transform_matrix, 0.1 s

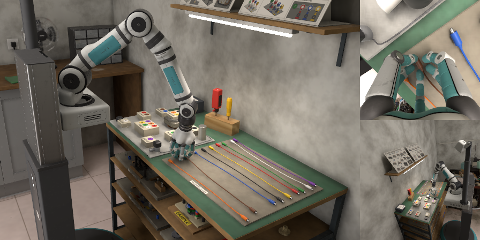R 459 -208 25, -1 19 -98, 4 -98 -19, 26, tips 0 -21 146, 20 -6 147, 13 17 147, -12 17 147, -20 -6 147. Base. Camera -353 -1459 817, 50 78 -38, 85 -53 2
matrix: 0.999 0.042 -0.009 0.459 0.043 -0.982 0.185 -0.208 -0.002 -0.185 -0.983 0.025; gripper: 0.026; thumb: 0.000 -0.021 0.146; index: 0.020 -0.006 0.147; middle: 0.013 0.017 0.147; ring: -0.012 0.017 0.147; little: -0.020 -0.006 0.147
base: 0.000 0.000 0.000

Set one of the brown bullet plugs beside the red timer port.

matrix: 0.999 0.042 -0.011 0.459 0.044 -0.982 0.183 -0.208 -0.003 -0.183 -0.983 0.023; gripper: 0.028; thumb: 0.000 -0.023 0.148; index: 0.019 -0.006 0.147; middle: 0.012 0.017 0.147; ring: -0.012 0.016 0.147; little: -0.019 -0.006 0.147
